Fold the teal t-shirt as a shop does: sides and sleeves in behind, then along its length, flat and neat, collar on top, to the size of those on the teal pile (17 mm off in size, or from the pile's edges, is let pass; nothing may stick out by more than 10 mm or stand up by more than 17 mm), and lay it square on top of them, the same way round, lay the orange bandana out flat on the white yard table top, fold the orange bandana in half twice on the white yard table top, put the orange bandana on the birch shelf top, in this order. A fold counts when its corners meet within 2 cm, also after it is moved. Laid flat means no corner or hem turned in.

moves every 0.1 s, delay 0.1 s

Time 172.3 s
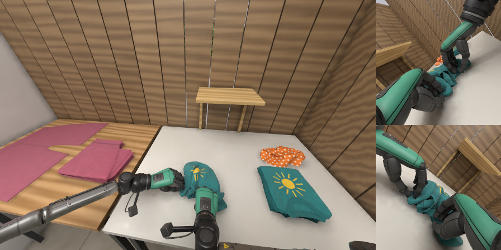C532 R511625316506591542513458590006t515536624i521557625m504556625r488555622l472557610e589583258 L489625328555582516421557476001t515460624i521443625m504444626r488444622l472442609e388571260

R501503503i500496500m500495500r500494500l501494500 L503502501t499499501m500506499r500505500l501506500
Rt500503500i500496500m500495500l500495500 L502503501t499498501i500505500m500507499r500505500l501506500
Rt499504500i500496500m500495500r500496500 L502503501t499496500i500507499r500506500
Rt499504500i500496500m500495500l500499500 Lt499501500
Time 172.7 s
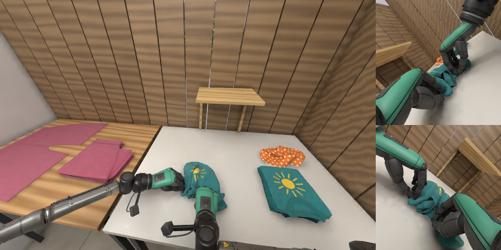C532 R511625316506591542513458590000t516539624i521552625m504551625r488549622l472549609e589583258 L490625328555582516421557476000t516458625i522444627m504449627r488450622l472449610e389571261

Rt499504500i500496499 Lt500492497i499508497m500505497
Rt500505500i500495499 Lt502476489i498516493m501509495
Rt500506500 Lt504464480i497523489m501512493
Lt504461478i497525488m502512493
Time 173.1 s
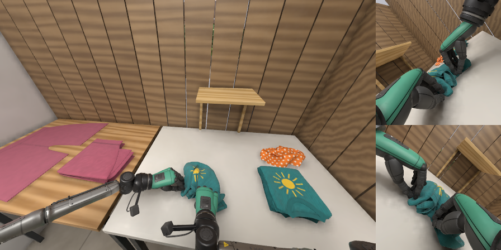C532 R511625316506591542513458590000t515541625i522551626m504548626r488547622l472549609e589583258 L490625328555582516421557476000t516457624i522445627m504451626r488453622l473451609e389571261

Rt501510496i499494498m501496498 Lt504462478
Rt502526489i498484493m501492496
Rt505539480i496477489m501489494
Rt506540478i498475487m501488493 L500502500500500500500
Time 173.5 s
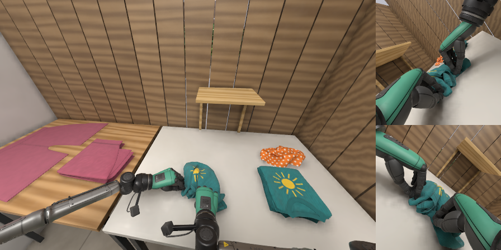C532 R511625316506591542513458590000t513544625i518552626m504548626r488547622l472549609e589583258 L490625328555582516421557477000t515454623i521444627m502452625r488453622l473451609e389572261

Le503510492
Ri497474487 Le506517487
Lt506467480e509521484
L500501501e510520484
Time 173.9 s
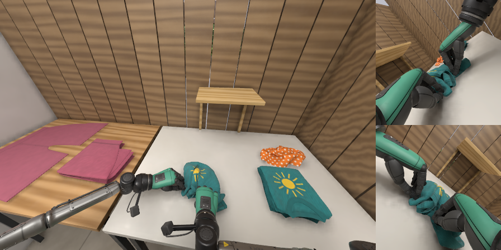C532 R511625316506591542513458590000t514549624i522551626m504547626r488547622l472549609e589583258 L490625328555582516422557477000t514453623i521443627m502451625r488453622l473451609e390575258

Le512522484
R500500500e500498503 L500500500500499501500e510517486
R500497500499499500500 L500497499499498501500e504508490
R501493500499498500500 L499493500499495502500e496497496
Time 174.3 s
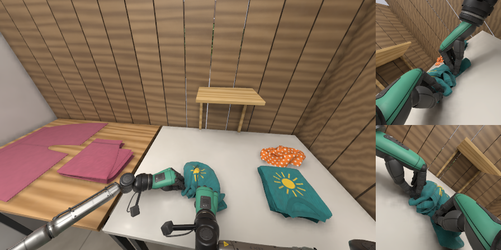C532 R511624316506591542513458590000t514549624i522552626m504547626r488547622l472549609e589583258 L490625328554582517421557476000t514452623i521443627m502451625r488453622l473451609e394583252

R501488500498497500500 L499489500498493503500
R502484500497496500500 L498485499498491504500
R503482500497495500500 L497482500497489505500
R505481500497495500500 L496482500497488505500
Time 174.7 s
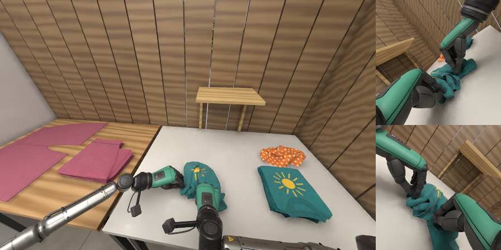C532 R512620316504592539509461592000t514549624i522552626m504547625r488547622l472549609e591580259 L489620328549585520422553466000t514451622i521444627m502451626r488453622l473451609e390579252

R507481501497495500500 L495481500497488505500
R508482503496495500500t506535479 L494482500496488504500
R511483503496495500500e516483500 L492482501496488504500
R513483504496495500500 L490483502496488505500
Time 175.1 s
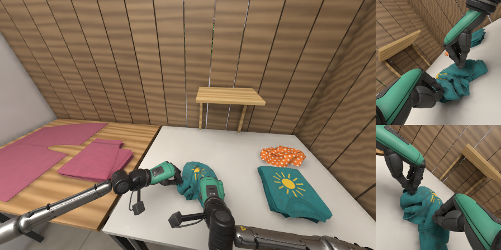C532 R514612317502594535502465594000t514549624i522552626m504547625r488547622l472549609e596576259 L486613328540589523426546451000t514451622i521444627m502451626r488453622l473451609e384569254

R515484505497495501500t501495501i499498499m500503500r500504500l500504500 L489483503497488505500
R516485506497495501500 L488484504497487505500
R519485507497495500500 L486485504497487505500
R519487507496495500500t500504498i499494498m500500499 L486486504497488505500
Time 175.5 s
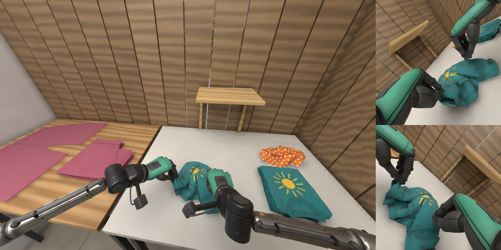C532 R520606319499595530496470595000t515544625i522553626m504549625r488550622l472552609e604569257 L481606329529592525432538437000t515451622i521443627m502451626r488453622l473451609e384570250

R518489507497495500500t501507497i499493498 L487488503497490505500
R515492505498496500500t500505498i500495499 L489491503498492504500
R512494504498497500500t500500499i500497499m500501500 L491494502498494503500
R507497502 L494496501499496502500
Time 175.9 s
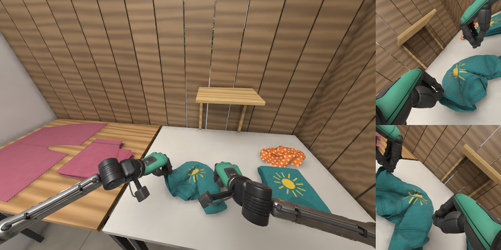C532 R527602321497596527490473596000t514544624i522552626m504549625r488551622l472553609e610562253 L476602330521595525439532427000t515450622i521443627m502451626r488453622l473451609e384570249

R503498501
hold
Rt501504499m500499500
hold
R500500500i500501500
R498501500500501500500t501501499i501506501m500502500r500503500l500502500
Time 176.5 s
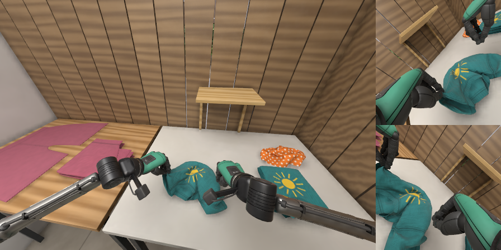C532 R529601321497597525489474596000t514542624i522550625m504550625r488551622l472553609e612561252 L475602330519595524441531426000t515450622i521443627m502451626r488453622l473451609e384570249

R495501499499503500500t500492500i501511502m500508501r500509500l500507500
R491502498499505500500t500484500i501518501m500514501r500513500l500512500
R488503497498507500500t500483500i500517500m500516500r500515500l500515500
R486505497498509500500i499509498r500510500l500510500e481510518
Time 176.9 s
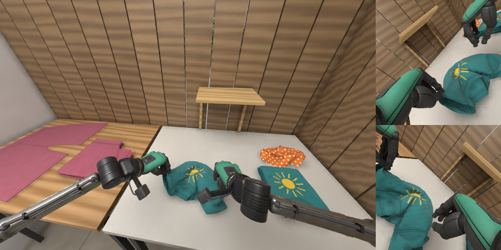C532 R526602321498597525494475597014t514532624i522561628m504560626r488561622l472562609e610562254 L475602330519595524441531426000t515450622i521443627m502451626r488453622l473451609e384570249

R484506497497511501500t501496500i499505499l500506500e477511520
R483508497497512501500
R484509496497512500500
R486510497497512500500
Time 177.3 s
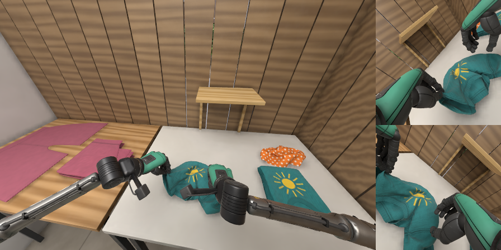C532 R520605319500598521509479597029t514525624i521569626m504568625r488569622l472570609e601567261 L475601330519595524441531426000t515450622i521443627m502451626r488453622l473451609e384570249

R487510498497513500500i500500499
R489511499497513500500
R491512499497512500500
R493513500497512501500
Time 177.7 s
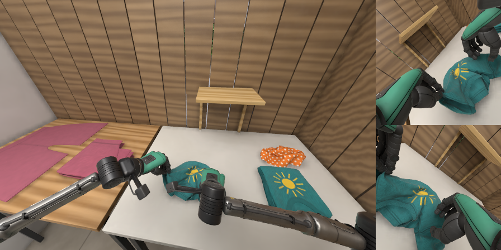C532 R515609318504599516526483595029t515525624i521569625m504568625r488569622l472570609e591573266 L475601330519595524441531426000t515450622i521443627m502451626r488453622l473451609e384570249

R493514500497512501500
R494514500497511501500
R496514500497510500500e485506503
R497511500498507500500
